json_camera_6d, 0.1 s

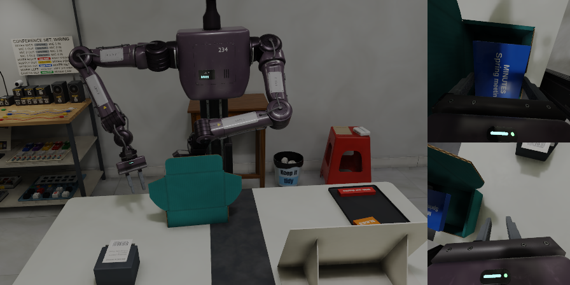R -300 183 1426, 27 96 5, -90 27 -33, 32. L -74 184 1466, -9 93 37, -9 -37 92, 104. Base. Camera 846, -4 -92 -38
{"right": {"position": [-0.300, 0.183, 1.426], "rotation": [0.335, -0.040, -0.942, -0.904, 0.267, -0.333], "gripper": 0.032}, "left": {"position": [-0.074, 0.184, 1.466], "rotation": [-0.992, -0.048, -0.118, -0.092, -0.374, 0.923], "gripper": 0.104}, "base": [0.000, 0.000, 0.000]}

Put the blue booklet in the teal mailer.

{"right": {"position": [-0.300, 0.183, 1.426], "rotation": [0.335, -0.039, -0.941, -0.905, 0.267, -0.333], "gripper": 0.032}, "left": {"position": [-0.068, 0.228, 1.480], "rotation": [-0.998, 0.012, -0.059, -0.060, -0.378, 0.924], "gripper": 0.095}, "base": [0.000, 0.000, 0.000]}
